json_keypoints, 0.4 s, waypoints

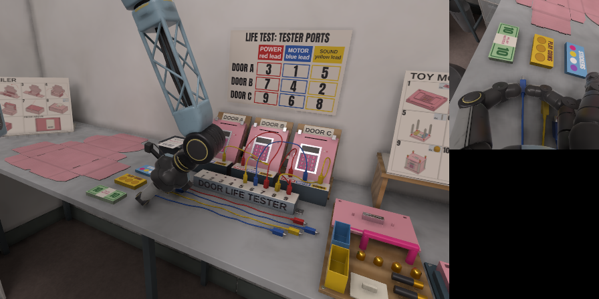R 351 514 13, -51 49 -70, 58 80 14, 5, tips 0 -17 157, 30 120 161, 0 12 158, -30 120 161. Base. Camera 375 -188 402, 27 90 -34, 96 -27 5
{"arm": {"points": [412.6, 455.6, 97.5, 343.7, 504.2, 11.2, 358.4, 524.6, 14.8], "thumb": [0.0, -17.2, 156.8], "index": [30.3, 119.6, 161.2], "middle": [0.0, 11.5, 158.3], "ring": [-30.3, 119.6, 161.2]}, "base": [0.0, 0.0, 0.000]}

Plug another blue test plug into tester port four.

{"arm": {"points": [410.4, 452.9, 122.6, 343.0, 503.8, 36.7, 354.6, 519.9, 39.5], "thumb": [0.0, -10.0, 153.9], "index": [30.3, 106.3, 170.1], "middle": [0.0, 2.6, 154.7], "ring": [-30.3, 106.3, 170.1]}, "base": [-0.1, 0.1, 0.000]}
